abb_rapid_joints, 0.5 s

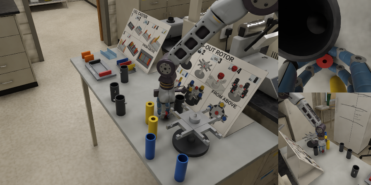R joints 15 60 84 0 36 -123, 812 -167 19, 0 0 -100, -31 95 0, 8, tips 18 -11 147, 18 12 146, -18 13 147, -18 -12 146. Torso joints 549. Base. Camera 792 602 680, 14 -80 -58, -99 -17 0
MoveAbsJ [15.0,59.5,84.4,-0.2,35.8,-123.2], vmax, fine, tool0;
g_MoveTo 7.6;
Set_thumb [18.5,-11.5,146.7];
Set_index [18.4,12.1,146.1];
Set_middle [-18.4,13.0,146.6];
Set_ring [-18.4,-12.2,146.3];
Set_torso [549.2];
Set_base [0.0,0.0,0.0];

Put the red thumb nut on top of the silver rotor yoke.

MoveAbsJ [14.8,52.6,86.9,-0.1,40.2,-127.2], vmax, fine, tool0;
g_MoveTo 0.0;
Set_thumb [18.9,-0.3,141.0];
Set_index [18.4,-3.2,138.8];
Set_middle [-18.4,-3.7,138.7];
Set_ring [-18.4,3.9,138.6];
Set_base [0.1,-0.1,0.0];
